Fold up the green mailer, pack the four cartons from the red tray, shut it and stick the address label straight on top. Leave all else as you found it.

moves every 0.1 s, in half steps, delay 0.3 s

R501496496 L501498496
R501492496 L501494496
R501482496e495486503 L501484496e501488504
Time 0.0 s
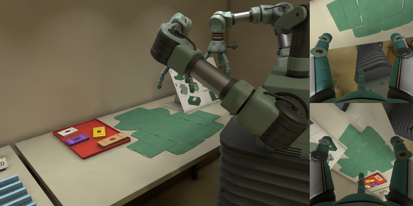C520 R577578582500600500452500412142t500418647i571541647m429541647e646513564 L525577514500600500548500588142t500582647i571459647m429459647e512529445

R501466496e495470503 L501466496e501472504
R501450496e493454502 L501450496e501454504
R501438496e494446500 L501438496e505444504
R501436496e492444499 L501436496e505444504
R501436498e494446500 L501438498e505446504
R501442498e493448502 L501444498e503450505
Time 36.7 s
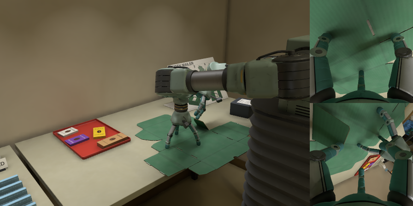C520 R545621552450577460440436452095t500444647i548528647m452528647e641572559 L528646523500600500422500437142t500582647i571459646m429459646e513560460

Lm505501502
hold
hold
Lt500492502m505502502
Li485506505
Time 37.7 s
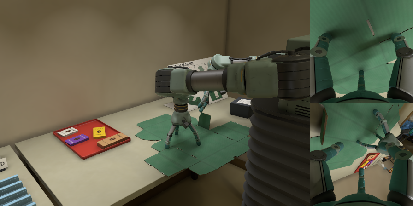C520 R549615553451578461441437450096t500444647i548528647m452528647e646567562 L528646523500600500422500437142t500582646i571459646m429459646e513560460

R567532394549482489500 Li484506506
R566532393549480486500 Lm505502503
R566532393549482486500
R564530394547482485500
R564532394546482484500
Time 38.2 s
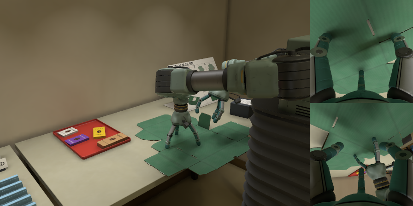C520 R561621535458589483444459428096t500444647i548528647m452528647e654564564 L528646523500600500422500437142t500582646i571459646m429459646e513560460

R563532396544482482500 Lm505501502
R563534396545482481500
R558538408543484484500 Li485505504m505501501
R547548427539488489500e371524423
R530556452532492496500
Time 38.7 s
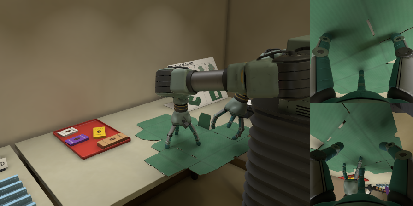C520 R576629513469594510453494412096t500444647i548528647m452528647e638563561 L528646523500600500422500437142t500582646i571459647m429459647e512560460

R513564479525496505500
R495556506516498509500
R482538527 Lt500492503
R474508536503500503500
R474478533503500503500 Lm506501502
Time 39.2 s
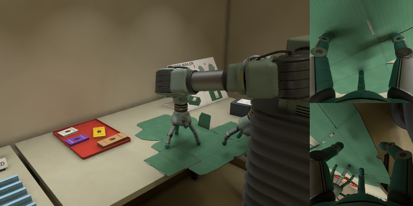C520 R585641499472589534461522411096t500444647i548528647m452528647e613568546 L528646523500600500422500437142t500582646i571459646m429459646e513560460

R477452527505500504500
R480432523506500505500 Li485506505
R478424526508500507500i494498501 Lt500492503
R471424533508500507500i491496501
R463432540509500508500i488495501
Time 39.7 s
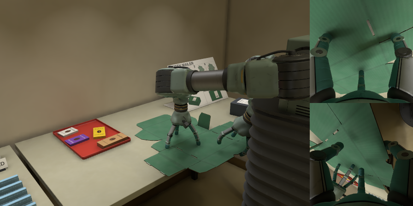C520 R581640505469587538461524411100t500444647i555530646m452528647e615569548 L528646523500600500423500437142t500582647i571458647m429459646e513560460

R456444552509502508500i486495501e520458523
R452460559509502508500i485494501 Lt500493503i486507505m506501503
R447476565509502508500i484494501
R449494562509500508500i484494501
R455510556509500508500i486494500 Lt500493502i487507505m507501502
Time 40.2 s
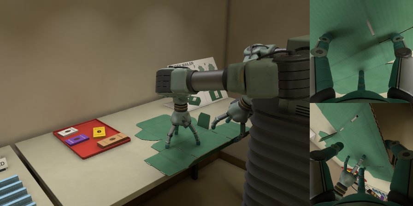C520 R574626513465584542460527413101t500444647i556531646m452528647e615556551 L527646523500600500423500437142t500582647i570458647m429459646e513560460

R465522544508500507500 Lt500494502
R477526530508500507500 Li487507505
R487526515 Lt500494502
R495520506505500504500i494497500 Li487507504m507500502
R499504502i496498501
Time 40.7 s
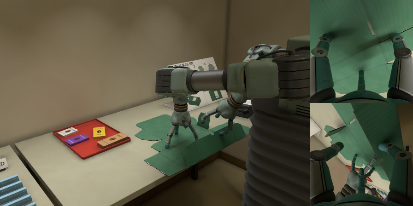C520 R565627524462580547458530414094t500444647i545527646m452528647e620557554 L528646523500600500423500436142t500582647i570459647m429459647e513560460

R501482498500502500500i499499502 Li488508504
R511456491494502495500i501500502
R522428477485500487500i502500501
R539422467475502489500i501500500 Lt500494502
R551434465464506496500i501500500
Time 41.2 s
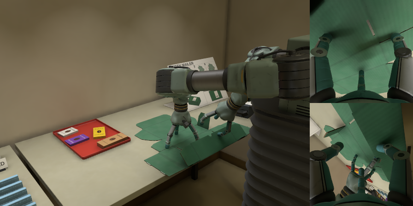C520 R565628525462579547458531415092t500444647i543526647m452528647e621559554 L528646524500600500423500436142t500582647i570459647m429459647e513560460

R560460470456510505500i502501500
R564482478452512509500i503501500 Li488507504
R564496484451514511500i503502500
R564502487448516508500
R563502488446516504500 Lt500495502
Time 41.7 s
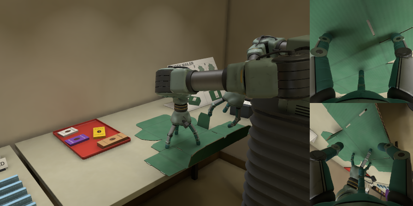C520 R573616519466588532456516411093t500444647i545526647m452528647e627547558 L528646524500600500423500436142t500583647i571459647m429459647e513560460

R563502488443514501500
R563502488443512501500 Li488507505m506499502
R561504487445512503500
R561504487448514505500
R563504485449516507500
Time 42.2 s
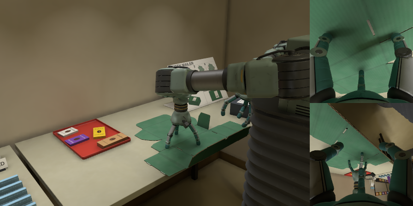C520 R588616514463593497446476419095t500444647i548528647m452528647e654555566 L528646524500600500423500436142t500583647i571459647m429459647e513560460

R557510489455518506500
R549522495464518506500 Li489506504
R529544506475516505500
R505564522485510503500
R480564538
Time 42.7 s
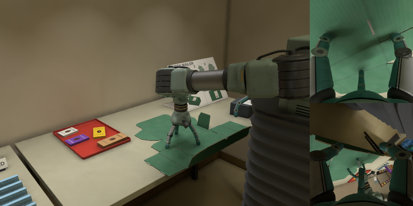C520 R600617511458586470440449438095t500444647i548528647m452528647e684561564 L528646524500600500423500436142t500583647i571459647m429459647e513560460

R463544555
R451518560
R442500564
R433490553
R425486538
